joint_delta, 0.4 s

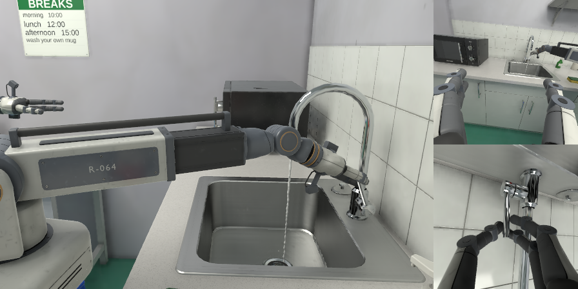R joints 60 91 128 -8 -29 -90, 419 -839 306, 38 -80 -47, 86 50 -14, 2, tips 0 -11 145, 12 15 147, -12 1 144. L joints 21 92 101 86 -99 4, 587 116 415, 20 -98 -7, -98 -21 5, 126, tips 0 75 145, 12 -74 147, -12 -74 147. Torso joints 641. Camera -405 -637 617, 94 18 -28, 19 -98 1

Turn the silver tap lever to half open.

R499500499498501501542t500478499i500517500m500529502
